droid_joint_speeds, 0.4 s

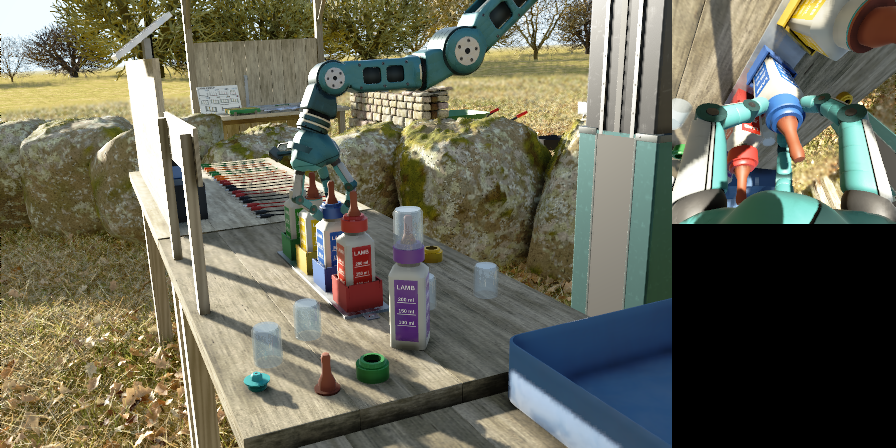R joints 3 43 47 5 -65 168, 607 -21 962, -25 -3 -97, -96 -14 25, 41, tips 0 -29 150, 26 15 151, -25 14 151. Torso joints 835. Base. Camera 1016 1096 1250, -34 -90 -26, -93 36 -5

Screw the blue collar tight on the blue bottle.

[0.00, 0.01, -0.02, -0.02, 0.01, 0.05, 0.72, 0.000, -0.061, 0.025, 0.078, 0.044, 0.047, -0.076, 0.042, 0.044, 0.000, 0.000, 0.000, 0.000]
